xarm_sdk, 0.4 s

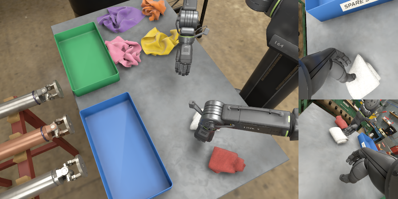R 358 -300 922, 0 0 -100, 79 62 0, 40, tips 13 13 104, 17 66 105, 4 66 106, -10 66 102, -23 68 92. L 501 -85 875, -60 -17 -78, -75 -21 63, 32, tips 12 -17 104, 18 -62 106, 3 -62 105, -10 -62 102, -23 -64 92. Base. Camera 853 3 1679, -32 -36 -88, -70 71 -3
right.set_servo_cartesian([357.8, -299.7, 922.2, 180.0, -0.2, 128.0])
right.set_gripper_position(422)
right.move_thumb(12.8, 13.1, 104.5)
right.move_index(17.4, 65.7, 105.2)
right.move_middle(3.7, 65.7, 105.6)
right.move_ring(-10.2, 66.2, 102.0)
right.move_little(-23.5, 67.6, 91.8)
left.set_servo_cartesian([501.4, -85.2, 875.3, 141.3, 0.1, -74.3])
left.set_gripper_position(338)
left.move_thumb(12.4, -17.1, 104.5)
left.move_index(17.7, -61.7, 105.7)
left.move_middle(3.4, -61.7, 105.4)
left.move_ring(-10.5, -62.2, 102.2)
left.move_little(-23.2, -63.7, 92.0)
base.move(0.0, 0.0, 0.0)

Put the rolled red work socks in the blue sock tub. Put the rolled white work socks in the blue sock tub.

right.set_servo_cartesian([357.7, -300.0, 922.3, 180.0, -0.2, 128.0])
left.set_servo_cartesian([501.0, -85.2, 902.8, 159.7, 0.1, -74.3])
left.set_gripper_position(336)
left.move_thumb(12.4, -16.9, 104.5)
left.move_index(17.8, -62.1, 105.6)
left.move_middle(3.4, -61.1, 105.5)
left.move_ring(-10.4, -61.5, 102.3)
left.move_little(-22.9, -63.8, 92.1)
